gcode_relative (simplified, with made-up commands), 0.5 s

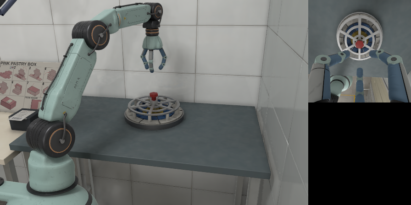R 488 -230 252, 0 0 -100, -45 -89 0, 55, tips 0 -35 146, 31 18 146, -30 18 146. Base. Camera -777 -526 600, 90 21 -37, 22 -98 -2

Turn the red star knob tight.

M2
